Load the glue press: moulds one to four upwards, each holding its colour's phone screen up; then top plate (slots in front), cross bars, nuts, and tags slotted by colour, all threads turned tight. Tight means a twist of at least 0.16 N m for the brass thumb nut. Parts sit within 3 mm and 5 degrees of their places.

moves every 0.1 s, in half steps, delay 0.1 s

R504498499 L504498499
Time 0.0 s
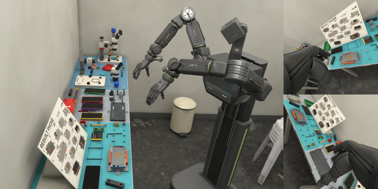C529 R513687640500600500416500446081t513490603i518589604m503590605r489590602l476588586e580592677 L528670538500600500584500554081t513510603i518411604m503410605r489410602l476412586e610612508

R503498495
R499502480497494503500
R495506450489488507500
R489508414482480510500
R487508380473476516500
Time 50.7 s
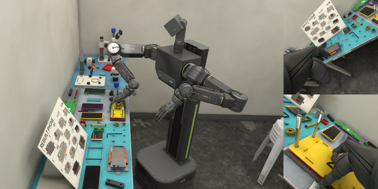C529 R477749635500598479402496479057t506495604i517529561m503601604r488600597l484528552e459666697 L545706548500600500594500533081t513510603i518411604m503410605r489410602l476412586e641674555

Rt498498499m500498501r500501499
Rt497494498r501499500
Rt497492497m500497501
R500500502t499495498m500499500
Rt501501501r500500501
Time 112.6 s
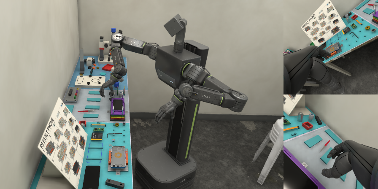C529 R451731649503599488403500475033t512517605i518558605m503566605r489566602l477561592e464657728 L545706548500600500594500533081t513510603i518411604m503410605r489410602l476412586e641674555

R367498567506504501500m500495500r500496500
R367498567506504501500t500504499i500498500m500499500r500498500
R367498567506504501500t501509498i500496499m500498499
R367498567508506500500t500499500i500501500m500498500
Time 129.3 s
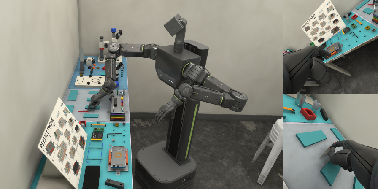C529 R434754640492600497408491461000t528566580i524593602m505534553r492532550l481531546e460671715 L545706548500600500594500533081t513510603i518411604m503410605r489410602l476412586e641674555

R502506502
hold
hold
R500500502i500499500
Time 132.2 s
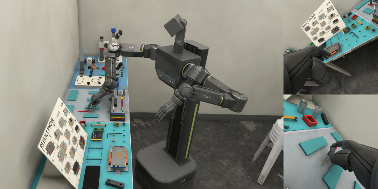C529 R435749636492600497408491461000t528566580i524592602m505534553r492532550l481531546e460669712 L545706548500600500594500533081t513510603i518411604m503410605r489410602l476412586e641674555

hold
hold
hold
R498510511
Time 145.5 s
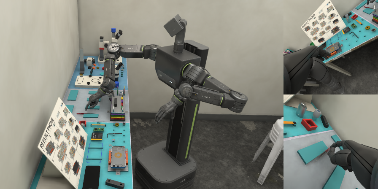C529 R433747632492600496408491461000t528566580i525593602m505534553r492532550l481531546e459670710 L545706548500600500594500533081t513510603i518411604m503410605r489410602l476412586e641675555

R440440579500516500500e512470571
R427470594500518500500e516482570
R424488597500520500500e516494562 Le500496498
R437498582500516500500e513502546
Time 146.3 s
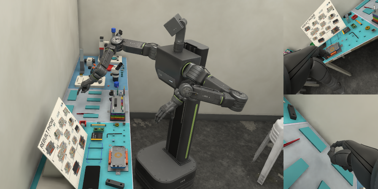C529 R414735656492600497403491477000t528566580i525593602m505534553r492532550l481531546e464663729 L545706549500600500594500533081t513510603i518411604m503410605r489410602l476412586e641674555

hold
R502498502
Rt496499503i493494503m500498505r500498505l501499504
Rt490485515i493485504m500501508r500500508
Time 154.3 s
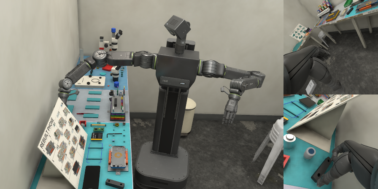C529 R394738585505600498480499402060t513492604i516529560m503601603r489602598l483528552e441668660 L634706558500600500543500590081t513510603i518411604m503410605r489410602l476412586e697673631

R502498502
hold
hold
R502498502
R504498501
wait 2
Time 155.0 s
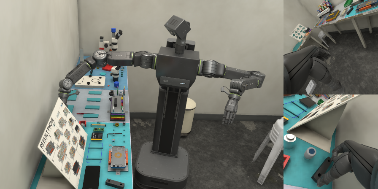C529 R395738585505600498480499402060t513492604i516529560m503601603r489602598l483528552e441668660 L634706558500600500543500590081t513510603i518411604m503410605r489410602l476412586e697673631

hold
R496520501
R492542500500502500500
R489560498
R491562498
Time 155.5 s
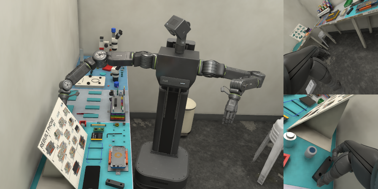C529 R394741585505600498480499402060t513492604i516529560m503601603r489602598l483528552e441669658 L634706558500600500543500590081t513510603i518411604m503410605r489410602l476412586e697673631

R496554499e506534470
R500542500e504534481
R500524502
hold
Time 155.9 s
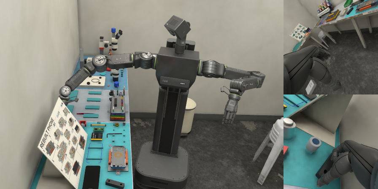C529 R393752584505600498479499402060t513492604i516529560m503601603r489602598l483528552e442675653 L634706558500600500543500590081t513510603i518411604m503410605r489410602l476412586e697674631

hold
R502498502
hold
Rt499503500m500494502r500493503
Rm500492502r501492503
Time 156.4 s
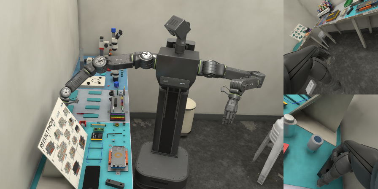C529 R393753585505600498479499402060t513492604i516529560m503601603r489602598l483528552e442676652 L634706558500600500543500590081t513510603i518411604m503410605r489410602l476412586e697674631

Rt499504500m500492502r501492503
Rt500506500m500492502r501493502
Rt500508500m500492502r500492502
Rt499511501m499492502r500492502
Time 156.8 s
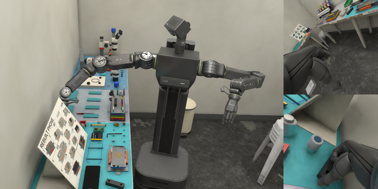C529 R393753585505600498479499402055t513494604i516529560m503595605r489593601l483528552e442676652 L634706558500600500543500590081t513510603i518411604m503410605r489410602l476412586e697674631

Rt498514501
Rt497517500m500492502r501492502
Rt496519500
hold
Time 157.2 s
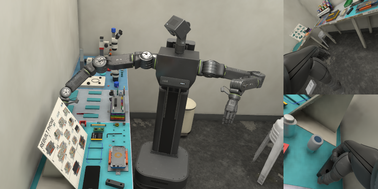C529 R393753585505600498479499402053t514497604i516529560m502596605r488593600l483528552e442676652 L634706558500600500543500590081t513510603i518411604m503410605r489410602l476412586e697674631

hold
R500494502 L502496502
R500484502e500486498 L502486502e500486498
R500468502e500472500 L502470502e500470498
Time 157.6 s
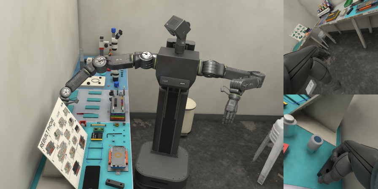C529 R393753585505600498479499402053t513498604i516529560m502597604r488594600l483528552e442676652 L634705558500600500543500590081t513510603i518411604m503410605r489410602l476412586e697674631

R502452502e500456502 L500454502e500456498
R502438502e499446504 L500440502e499448496
R502438502e498444502 L500438502e500446498
R502442502e500446500 L502444502e500446498
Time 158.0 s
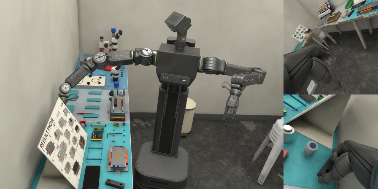C529 R393746585505600498479499402053t513498604i516529560m502597604r488594600l483528552e442669653 L634698558500600500543500590081t513510603i518411604m503410605r489410602l476412586e697667631

R502446502e500448498 L502448502e500446500
R502444502e500446500 L502448502e500446500
R500444502e500448498 L502446502e500446500
R500444502e500448498 L503446503e500446500
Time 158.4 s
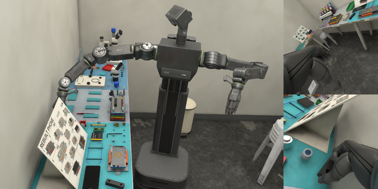C529 R393734585505600498479499402053t513498604i516529560m502597604r488594600l483528552e442659653 L634687558500600500543500590081t513510603i518411604m503410605r489410602l476412586e697658631

R502448502e500450498 L503448503e500448500
R502450502e500452498 L500452502e500450500
R502458502e503456493 L500460502e500452500
R500472502e502470491 L500474502e500464500
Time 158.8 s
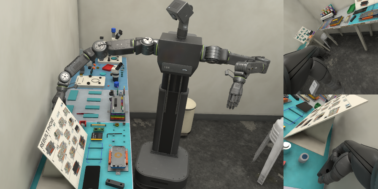C529 R393725585505600498479499402053t513498604i516529560m502597604r488594600l483528552e442650653 L634678558500600500543500590081t513510603i518411604m503410605r489410602l476412586e697648631

R502488502 L502490502
hold
hold
hold
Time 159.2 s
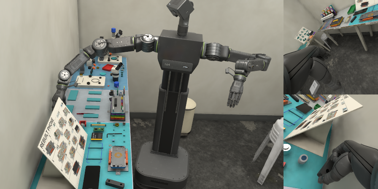C529 R393724585505600498479499402053t513498604i516529560m502597604r488594600l483528552e442646652 L634676558500600500543500590081t513510603i518411604m503410605r489410602l476412586e697644631

R500492502
R505474503500498500500
R516454507500490500500
R544456515500470500500
R576474526500448500500
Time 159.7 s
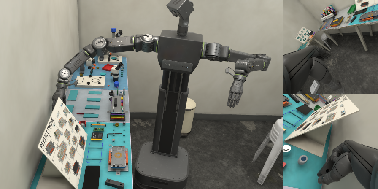C529 R393721585505600498480499402053t513498604i516529560m502597604r488594600l483528552e442644655 L634676558500600500543500590081t513510603i518411604m503410605r489410602l476412586e697644631

R597490531500432500500
R606496535500426500500
R608498535500424498500
R608498535500426498500
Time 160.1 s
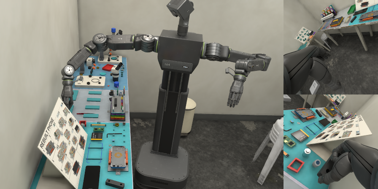C529 R408717589504600500517500401053t513498604i516529560m502597604r488594600l483528552e441641664 L634676558500600500543500590081t513510603i518411604m503410605r489410602l476412586e697644631

R608498535500424498500
R608498535500424498500
R608498535502424498500
R608498535502426498500
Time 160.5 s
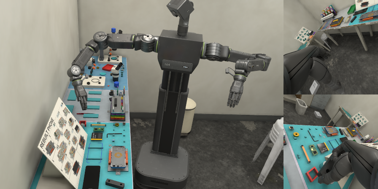C529 R427717595504600502559499419053t513498604i516529560m502597604r488594600l483528552e442640669 L634676558500600500543500590081t513510603i518411604m503410605r489410602l476412586e697644631

R608498535502426498500
R609498537500424498500
R609498537500424498500
R608498535500424498500
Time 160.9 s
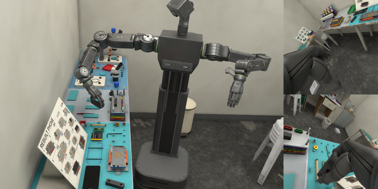C529 R444717600503600504585500448053t513498604i516529560m502597604r488594600l483528552e442639670 L634676558500600500543500590081t513510603i518411604m503410605r489410602l476412586e697644631

R608500535502426498500
R606502535502426500500
R598506533502432500500
R584512528502440498500
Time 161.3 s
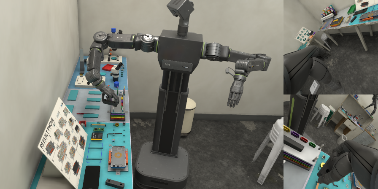C529 R463717606501600505600500492053t513498604i516529560m502597604r488594600l483528552e441640668 L634676558500600500543500590081t513510603i518411604m503410605r489410602l476412586e697644631

R555522518502460498500
R527526510
R507520505
R501510504
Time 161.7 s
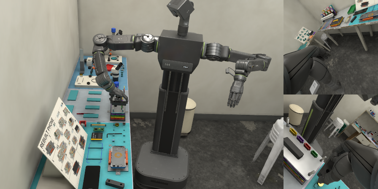C529 R476720610499600505597499525053t513498604i516529560m502597604r488594600l483528552e441642662 L634676558500600500543500590081t513510603i518411604m503410605r489410602l476412586e697644631

hold
hold
hold
hold
R499500504
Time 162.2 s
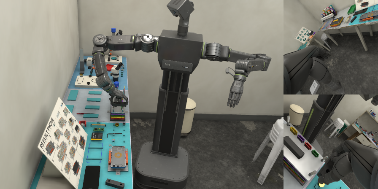C529 R476722610500600506597499525053t513498604i516529560m502597604r488594600l483528552e441643662 L634676558500600500543500590081t513510603i518411604m503410605r489410602l476412586e697644631

R498502509
R497504513
R497506515
R497506513
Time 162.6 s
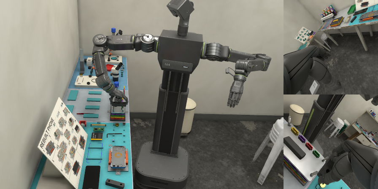C529 R476722612500600506597499525053t513498604i516529560m502597604r488594600l483528552e441642663 L634676558500600500543500590081t513510603i518411604m503410605r489410602l476412586e697644631

R497506513
R497506513500498498500
R496508511
R497510507
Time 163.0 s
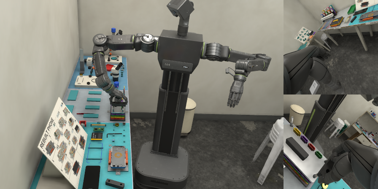C529 R475724613500600506597499525053t513498604i516529560m502597604r488594600l483528552e441642664 L634676558500600500543500590081t513510603i518411604m503410605r489410602l476412586e697644631

R499512504
R500512502
R500512502
R500498502
